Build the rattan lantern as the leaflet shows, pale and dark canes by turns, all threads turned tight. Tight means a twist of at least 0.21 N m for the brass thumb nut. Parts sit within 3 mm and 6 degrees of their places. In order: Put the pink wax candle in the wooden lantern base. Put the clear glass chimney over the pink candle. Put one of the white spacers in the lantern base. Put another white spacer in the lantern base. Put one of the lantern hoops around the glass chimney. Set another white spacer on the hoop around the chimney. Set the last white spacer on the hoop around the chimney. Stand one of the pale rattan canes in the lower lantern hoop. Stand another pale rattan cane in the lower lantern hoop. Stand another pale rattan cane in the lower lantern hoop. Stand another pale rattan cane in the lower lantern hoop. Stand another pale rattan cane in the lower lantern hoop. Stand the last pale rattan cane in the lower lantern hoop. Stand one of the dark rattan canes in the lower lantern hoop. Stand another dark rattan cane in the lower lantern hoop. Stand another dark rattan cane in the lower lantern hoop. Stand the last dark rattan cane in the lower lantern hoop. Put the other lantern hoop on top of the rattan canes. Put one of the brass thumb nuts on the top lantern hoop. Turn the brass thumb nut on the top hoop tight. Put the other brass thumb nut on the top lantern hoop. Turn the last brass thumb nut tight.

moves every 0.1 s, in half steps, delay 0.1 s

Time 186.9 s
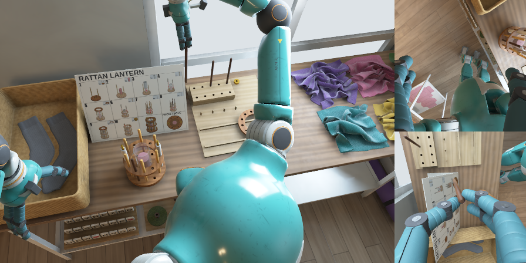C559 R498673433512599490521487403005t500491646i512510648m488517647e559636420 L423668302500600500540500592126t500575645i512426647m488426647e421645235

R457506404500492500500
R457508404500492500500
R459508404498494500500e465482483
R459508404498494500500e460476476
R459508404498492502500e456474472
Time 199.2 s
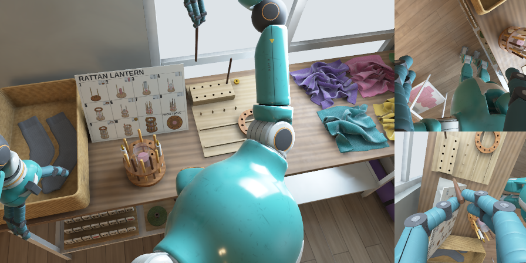C559 R506668455515599494551487415006t500491646i512510648m488517647e554632417 L423668302500600500540500592126t500575645i512426647m488426647e420646235

R431508419500490500500e471484483
R433508419500490502500e467486485
R435506422498490502500e464486480
R433506419498490500500e454488478
R433506419500490500500e450488475
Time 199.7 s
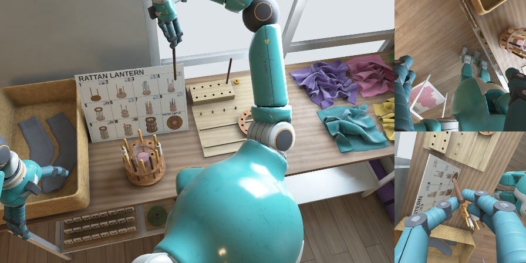C559 R487670433515599496560487421006t500491646i512510648m488517647e546628412 L423668302500600500540500592126t500575645i512426647m488426647e420646235

R431506419500490500500e449490471
R433506421498490502500e447492469
R433510421498490502500e441498470
R433506419500490500500e439498462
R431506419500490500500e438500456
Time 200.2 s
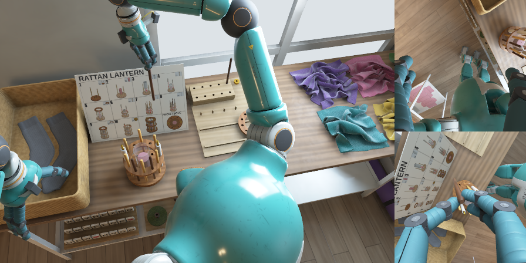C559 R468672411516599497567487427006t500491646i512510648m488517647e531626404 L423668302500600500540500592126t500575645i512426647m488426647e420646235

R433516421500490500500e436508458
R439524426500490502500e445510463 Le502496500
R453556443498488500500e456518480
R467578463500488502500e470520495
R484602482500488500500e481526512
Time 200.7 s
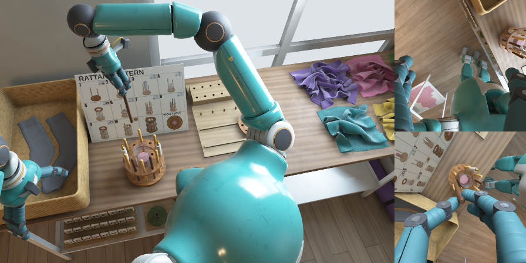C559 R451678390516599499574487434006t500491646i512510648m488517647e515627393 L423667302500600500540500592126t500575645i512426647m488426647e420645235

R496596496498490502500e492524523
R502574502500494502500e496518520
R502554500e495514512
R500530500500498500500
R500512500
